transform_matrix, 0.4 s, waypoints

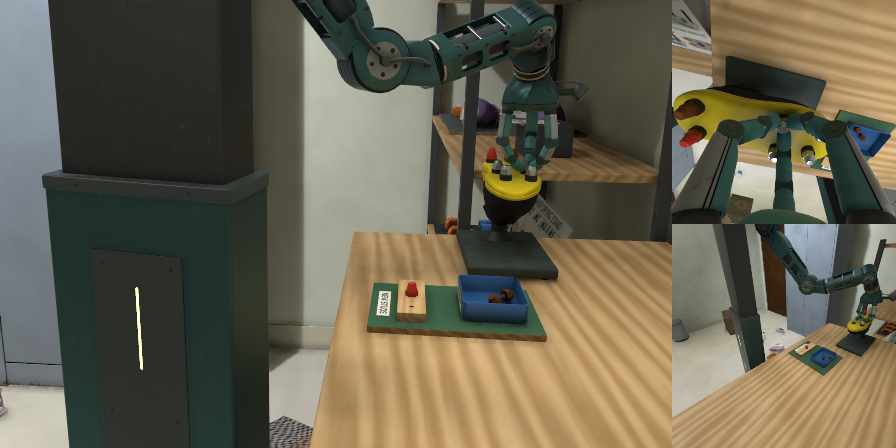R 427 -397 1004, 3 -3 -100, -100 7 -3, 10, tips 0 -14 153, 11 6 151, -11 6 151. Base. Camera -832 -431 1207, 93 28 -25, 29 -96 1
matrix: -0.070 -0.997 0.031 0.427 -0.997 0.069 -0.029 -0.397 0.027 -0.033 -0.999 1.004; gripper: 0.010; thumb: 0.000 -0.014 0.153; index: 0.011 0.006 0.151; middle: -0.011 0.006 0.151
base: 0.000 0.000 0.000

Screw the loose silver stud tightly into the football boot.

matrix: -0.474 -0.879 0.037 0.427 -0.880 0.473 -0.041 -0.397 0.019 -0.053 -0.998 1.004; gripper: 0.012; thumb: 0.000 0.010 0.138; index: -0.014 -0.008 0.133; middle: 0.015 -0.009 0.132
